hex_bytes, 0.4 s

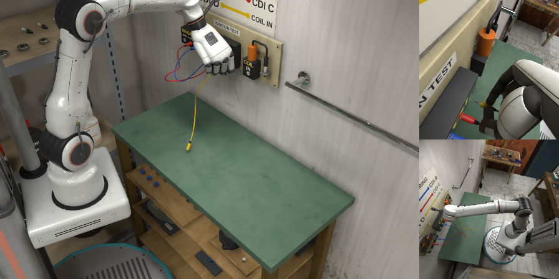R 24 768 1346, 6 93 36, 62 25 -74, 0, tips 24 53 154, 26 77 157, 9 64 89, -15 61 80, -32 60 72. Base. Camera 1049, -1 63 78, 100 2 0

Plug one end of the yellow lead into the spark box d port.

8497E57E77DB809812FFF800800800800800800800800800800800800800800800800800800
